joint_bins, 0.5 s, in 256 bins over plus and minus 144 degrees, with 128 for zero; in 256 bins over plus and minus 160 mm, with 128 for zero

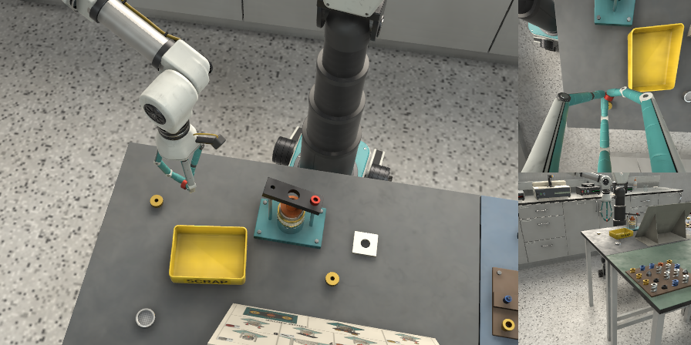R joints 77 63 -110 132 63 -72 93, 395 -235 891, 0 1 -100, 95 -31 0, 4, tips 0 -5 199, 9 6 199, -8 4 200. Torso joints 477. Base. Camera 941 133 2065, -46 -17 -87, -33 94 -1

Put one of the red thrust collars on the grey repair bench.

127 123 126 112 131 135 106 0 128 128 128 128 128 128 128 128 128 128 128 128 128
